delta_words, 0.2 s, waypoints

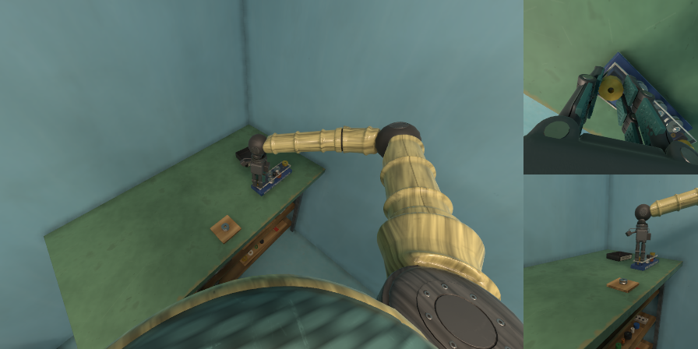R -14 771 676, 0 100 0, 32 0 95, 31. Base. Camera 843, 0 73 68, 100 0 0

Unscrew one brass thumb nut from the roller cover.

R left 3 up 1 away 1 ccw 26 close 11 B500500500
